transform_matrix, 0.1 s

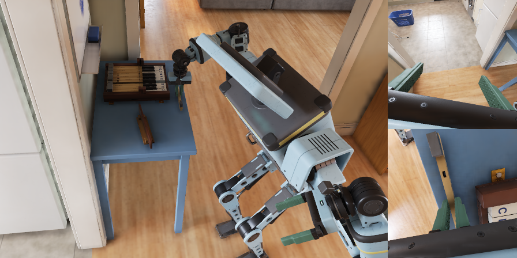R 210 -553 28, 0 0 -100, 96 -28 0, 11. L 346 412 352, 76 -31 -57, -51 -83 -23, 110. Base. Camera 802 710 1095, -35 -64 -68, -91 42 8
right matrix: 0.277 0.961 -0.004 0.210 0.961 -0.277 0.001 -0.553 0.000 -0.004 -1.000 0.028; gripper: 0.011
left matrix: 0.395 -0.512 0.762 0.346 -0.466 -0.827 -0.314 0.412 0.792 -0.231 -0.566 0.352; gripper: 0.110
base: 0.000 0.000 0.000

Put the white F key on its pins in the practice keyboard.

right matrix: 0.277 0.961 -0.002 0.210 0.961 -0.277 0.001 -0.553 0.000 -0.002 -1.000 0.061; gripper: 0.000
left matrix: 0.396 -0.512 0.762 0.345 -0.466 -0.827 -0.314 0.413 0.792 -0.231 -0.566 0.352
